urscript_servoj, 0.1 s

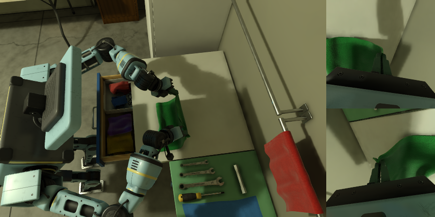R joints 130 31 -83 92 62 -64 -30, 703 -92 244, 68 26 -68, -71 -1 -71, 4. L joints 131 29 -81 92 54 -80 -27, 702 130 248, 70 0 -71, 71 0 70, 3. Torso joints 254. Base. Camera 559 -425 1212, 6 44 -90, 99 -16 -1
servoj([2.2754, 0.5416, -1.4458, 1.6035, 1.0839, -1.1145, -0.5271]) # right
rq_move(245) # right
servoj([2.2793, 0.5017, -1.4223, 1.6021, 0.9451, -1.3942, -0.4630]) # left
rq_move(248) # left
set_torso([0.254])
set_base([0.000, 0.000, 0.0000])

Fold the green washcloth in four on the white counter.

servoj([2.3162, 0.5497, -1.4317, 1.6265, 1.1413, -1.1648, -0.5271]) # right
rq_move(242) # right
servoj([2.3314, 0.5064, -1.4203, 1.6154, 1.0194, -1.4412, -0.4654]) # left
rq_move(254) # left
